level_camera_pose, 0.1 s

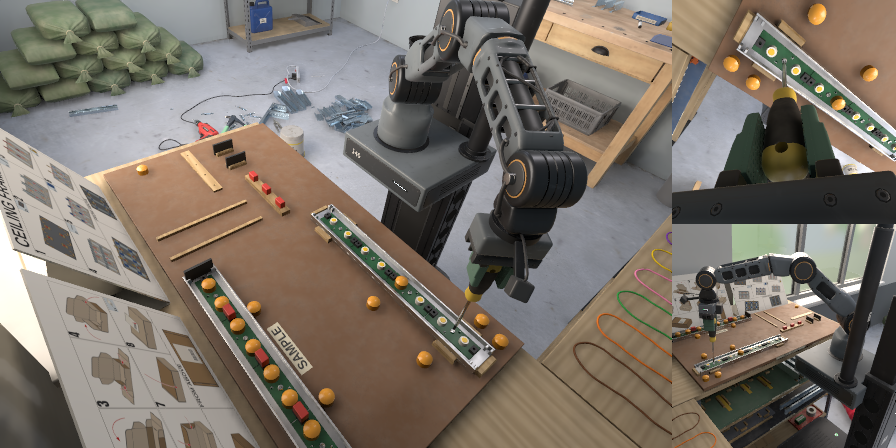R 279 466 376, 0 100 0, -100 0 3, 31. Base. Camera 680, 6 71 70, 100 -9 0
R570617344500600500400500503031 B500500500

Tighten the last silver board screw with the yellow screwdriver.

R570617344500600500411500454021
